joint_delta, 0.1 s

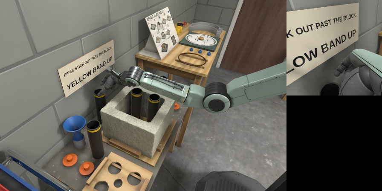R joints -9 44 55 -28 -51 92, 933 85 233, 59 34 -73, 50 -86 0, 50, tips 19 9 148, 19 103 150, 8 53 89, -13 48 80. Torso joints 557. Base. Camera 416 674 800, 33 -71 -62, -89 -46 6

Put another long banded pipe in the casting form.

R498510449480536529499t500500501i500500500m500499499r500500500 B500500500
